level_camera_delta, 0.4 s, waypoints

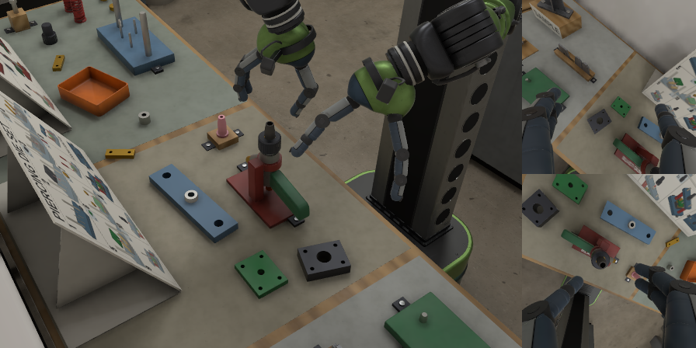R 14 605 822, -20 98 6, -93 -21 31, 72, tips 0 -45 146, 12 44 147, -12 44 147. L 119 571 615, -38 77 -52, -91 -19 38, 126, tips 0 75 145, 12 -74 147, -12 -74 147. Base. Camera 823, 0 69 73, 100 0 0

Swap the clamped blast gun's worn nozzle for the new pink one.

R501544492500500501486t500509500i500494500m500494500 L500500500500500500500 B500500500
